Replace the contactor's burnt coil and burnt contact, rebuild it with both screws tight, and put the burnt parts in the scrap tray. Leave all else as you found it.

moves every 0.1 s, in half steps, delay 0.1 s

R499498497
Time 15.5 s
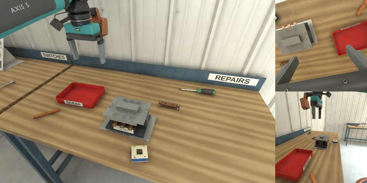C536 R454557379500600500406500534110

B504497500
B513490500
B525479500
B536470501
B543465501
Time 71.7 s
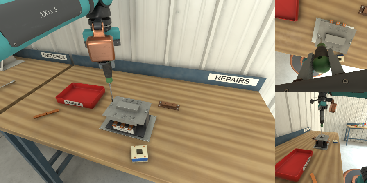C536 R472560370500600500599500513031

hold
hold
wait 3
R501498496
hold
hold
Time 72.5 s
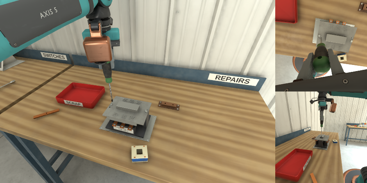C536 R472560370500600500600500509031

hold
R496502501500510500500
R493506502500520500500
R490514505500530500500
R490518505500532500500
R491520503500526500500
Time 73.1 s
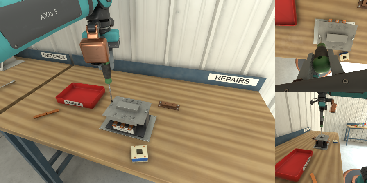C536 R471561371500600500600500499031

R494518500502516501500
R496512499
R499508497
hold
R500504500497500501500
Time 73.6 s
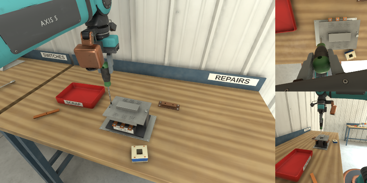C536 R470565371501600501599500486031

hold
hold
hold
R499504497500454500500
R497504497500410500500
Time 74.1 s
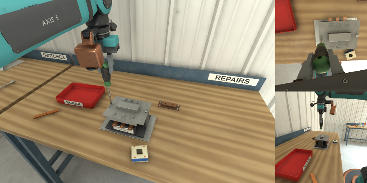C536 R470565371500600500599500486031

R497504497500376500500
R497504497500370500500
R497504497500368500500
R497504495500370500500
R497504495500370500500
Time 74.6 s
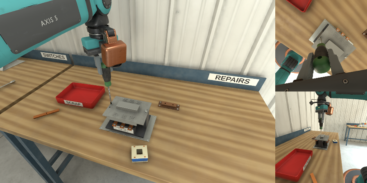C536 R469565371500600500576500565031

R497504495500368500500
R499504496498368499500
R499504496498368499500
R499504496500370500500
R500504494500368500500
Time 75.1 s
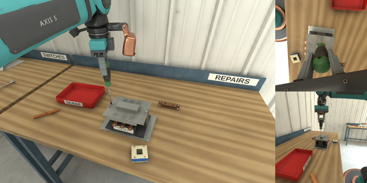C536 R469565371500600500485500599031

R502504494500368500500
R501504496500368500500
R503504497500370500500
R503504497500370500500
R503504497500368500500
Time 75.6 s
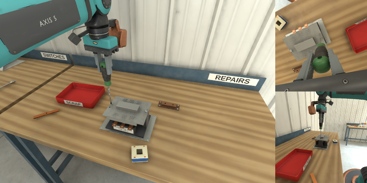C536 R469565370500600500408500539031

R503504499500368500500
R503504499500368500500
R503504499500368500500
R502504501500368500500
R500504500500368500500
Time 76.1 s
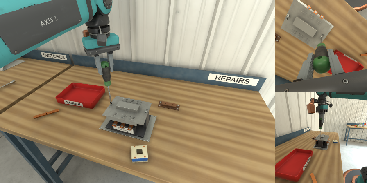C536 R470565370500600500419500442031

R500504500500370500500
R500504500500370500500
R499504502500370500500
R499502502498368499500
R497496501500396500500
